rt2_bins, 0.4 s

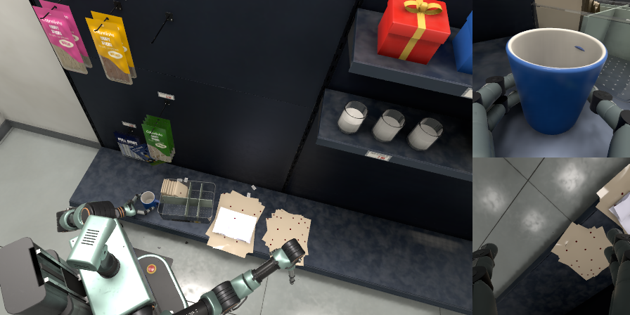R 656 -237 515, 0 0 -100, 0 100 0, 126, tips 0 -75 146, 12 74 147, -12 74 147. L 277 495 207, 95 7 -31, 7 -100 0, 74, tips 0 48 146, 12 -44 147, -12 -43 147. Camera 206 -414 1989, 32 44 -84, 86 -51 6

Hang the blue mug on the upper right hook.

0 128 128 128 128 128 128 0 128 128 128 128 128 128 128 128 128 128 129 138 127 125 126 145 128 97 120 128 156 123 128 151 123
